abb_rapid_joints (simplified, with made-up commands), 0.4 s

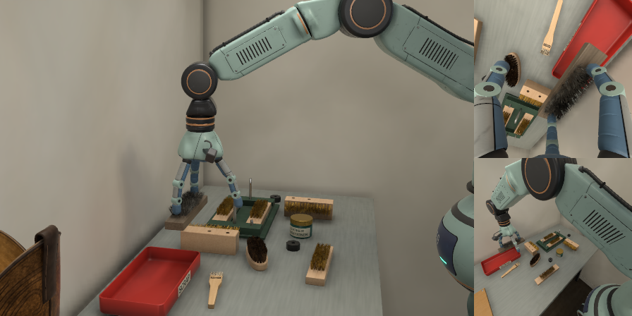R joints -10 49 66 -1 60 13, 624 115 170, 0 0 -100, 100 -4 0, 130, tips 0 -82 147, 60 32 151, -62 33 150. Torso joints 318. Base. Camera 357 1185 529, 17 -96 -24, -98 -18 1
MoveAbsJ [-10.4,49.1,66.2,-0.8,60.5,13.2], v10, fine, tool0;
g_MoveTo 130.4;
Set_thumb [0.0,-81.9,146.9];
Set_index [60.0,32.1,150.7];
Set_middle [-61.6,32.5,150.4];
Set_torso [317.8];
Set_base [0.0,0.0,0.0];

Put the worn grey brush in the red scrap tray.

MoveAbsJ [-16.6,56.6,53.6,-1.1,65.4,19.4], v300, fine, tool0;
g_MoveTo 115.9;
Set_thumb [0.0,-81.8,146.6];
Set_index [49.3,30.1,152.6];
Set_middle [-51.6,30.7,153.0];
Set_base [0.0,0.1,0.0];
